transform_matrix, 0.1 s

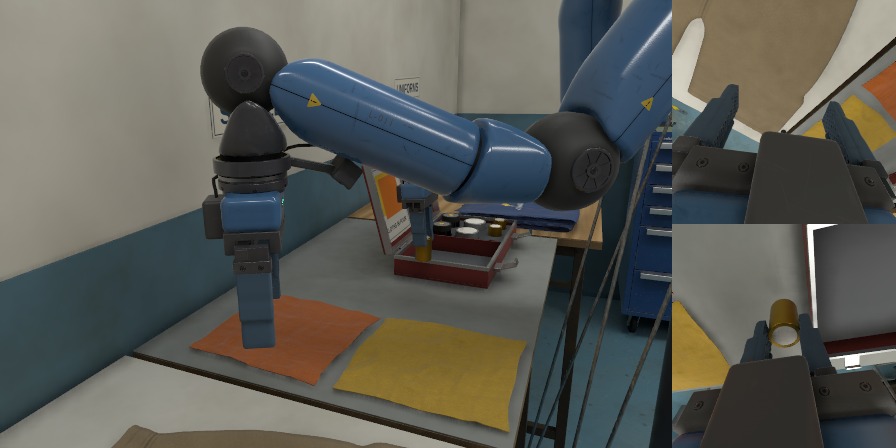R 314 -303 113, -7 5 -100, -50 -86 0, 33. L 600 260 233, 0 0 -100, 0 -100 0, 94. Base. Camera 550 738 457, -5 -96 -28, -100 6 -3
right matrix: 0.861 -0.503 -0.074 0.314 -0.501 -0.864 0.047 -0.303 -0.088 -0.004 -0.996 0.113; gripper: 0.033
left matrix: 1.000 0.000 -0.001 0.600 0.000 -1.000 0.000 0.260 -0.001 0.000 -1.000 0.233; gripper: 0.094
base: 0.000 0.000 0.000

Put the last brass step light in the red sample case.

right matrix: 0.861 -0.502 -0.075 0.306 -0.501 -0.865 0.040 -0.346 -0.085 0.003 -0.996 0.117; gripper: 0.027
left matrix: 1.000 0.000 0.000 0.600 0.000 -1.000 0.000 0.260 0.000 0.000 -1.000 0.233
